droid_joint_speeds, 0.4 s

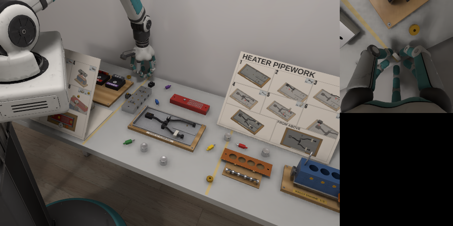R joints -46 64 81 0 29 -5, 494 452 41, 7 7 -99, 63 77 10, 36, tips 0 -26 147, 25 -8 146, 15 21 146, -15 21 147, -25 -8 147. Torso joints 815. Base. Camera 208 -659 733, 28 72 -64, 95 -32 6

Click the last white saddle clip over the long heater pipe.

[0.00, 0.12, -0.10, 0.00, -0.02, 0.01, 0.77, 0.000, 0.000, 0.000, 0.000, 0.000, 0.000, 0.000, 0.000, 0.000, 0.000, 0.000, 0.000, 0.000, 0.000, 0.000, 0.000, 0.000, 0.000, 0.000]
